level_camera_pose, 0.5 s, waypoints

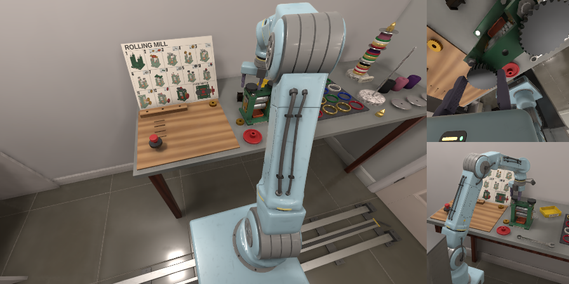R 185 380 605, 0 100 0, 96 0 -28, 57. Base. Camera 557, 0 78 63, 100 0 0
R546595401500600500596500472057 B500500500

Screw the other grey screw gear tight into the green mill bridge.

R546595408500600499576500564057
